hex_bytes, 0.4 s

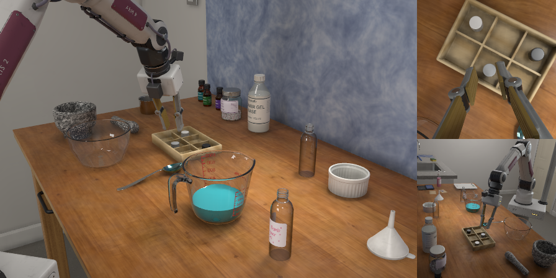R -108 399 1145, 13 92 36, 94 0 -34, 29. Camera 485, -1 36 93, 100 2 0

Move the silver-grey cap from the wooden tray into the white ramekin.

7FA81183E800800800CC0
